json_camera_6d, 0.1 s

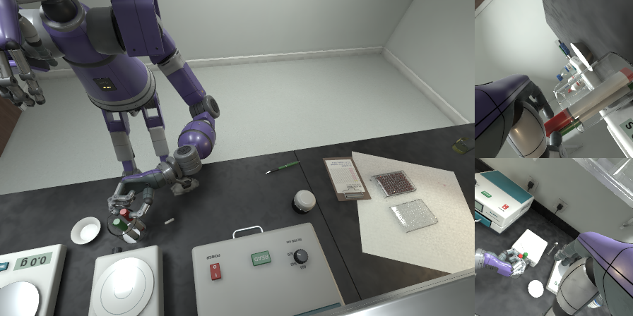R -369 -152 409, -5 57 82, 21 81 -54, 96, tips 15 -12 123, 21 106 124, 4 106 125, -13 107 122. L -282 145 523, -18 77 -61, 98 18 -6, 12, tips 18 -27 107, 18 -65 108, 7 -44 69, -10 -41 62. Camera 654, 5 -57 -82
{"right": {"position": [-0.369, -0.152, 0.409], "rotation": [0.975, -0.147, 0.166, 0.215, 0.811, -0.544], "gripper": 0.096, "thumb": [0.015, -0.012, 0.123], "index": [0.021, 0.106, 0.124], "middle": [0.004, 0.106, 0.125], "ring": [-0.013, 0.107, 0.122]}, "left": {"position": [-0.282, 0.145, 0.523], "rotation": [-0.068, 0.613, 0.787, 0.981, 0.183, -0.057], "gripper": 0.012, "thumb": [0.018, -0.027, 0.107], "index": [0.018, -0.065, 0.108], "middle": [0.007, -0.044, 0.069], "ring": [-0.010, -0.041, 0.062]}}

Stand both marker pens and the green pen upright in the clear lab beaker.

{"right": {"position": [-0.369, -0.152, 0.409], "rotation": [0.975, -0.147, 0.166, 0.215, 0.811, -0.544], "gripper": 0.096, "thumb": [0.015, -0.012, 0.123], "index": [0.021, 0.106, 0.124], "middle": [0.004, 0.106, 0.125], "ring": [-0.013, 0.107, 0.122]}, "left": {"position": [-0.280, 0.136, 0.515], "rotation": [-0.069, 0.613, 0.787, 0.981, 0.183, -0.057], "gripper": 0.015, "thumb": [0.018, -0.026, 0.106], "index": [0.018, -0.068, 0.107], "middle": [0.007, -0.044, 0.073], "ring": [-0.010, -0.040, 0.064]}}
